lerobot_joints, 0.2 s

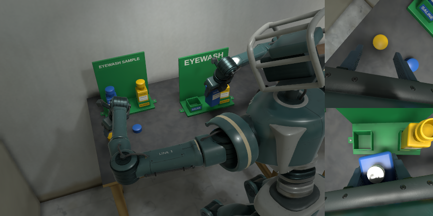R joints 92 21 -85 115 -111 96 93, 431 -24 140, 41 -2 -91, -2 -100 1, 51. L joints 77 73 -79 98 -110 72 43, 521 440 83, 39 12 -91, 28 -96 -1, 68. Torso joints 322. Base. Camera -393 670 997, 66 -35 -66, -51 -86 -6
{"right_j1.pos": 91.5, "right_j2.pos": 20.8, "right_j3.pos": -85.4, "right_j4.pos": 114.9, "right_j5.pos": -111.0, "right_j6.pos": 96.4, "right_j7.pos": 92.8, "right_grip.pos": 46, "left_j1.pos": 77.4, "left_j2.pos": 73.0, "left_j3.pos": -78.8, "left_j4.pos": 97.6, "left_j5.pos": -110.3, "left_j6.pos": 71.6, "left_j7.pos": 43.1, "left_grip.pos": 62, "t1.pos": 321.9, "forward.pos": 0.0, "left.pos": 0.0, "turn_left.pos": 0.0}

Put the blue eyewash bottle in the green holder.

{"right_j1.pos": 91.0, "right_j2.pos": 11.6, "right_j3.pos": -86.4, "right_j4.pos": 101.6, "right_j5.pos": -112.7, "right_j6.pos": 97.7, "right_j7.pos": 98.0, "right_grip.pos": 40, "left_j1.pos": 77.3, "left_j2.pos": 73.1, "left_j3.pos": -78.8, "left_j4.pos": 97.6, "left_j5.pos": -110.3, "left_j6.pos": 71.5, "left_j7.pos": 43.1, "left_grip.pos": 62, "t1.pos": 321.9, "forward.pos": -0.2, "left.pos": 0.0, "turn_left.pos": 0.0}
